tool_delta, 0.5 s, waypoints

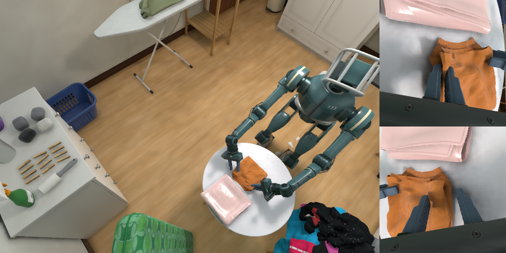R 327 1394 430, 18 73 -66, -76 53 38, 44. L 436 1394 316, -63 73 26, -28 -53 80, 8. Base. Camera 2134, 2 88 47, 100 -2 0

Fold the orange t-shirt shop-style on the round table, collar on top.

R512498472499499500506 L505503489501499500495 B500500500
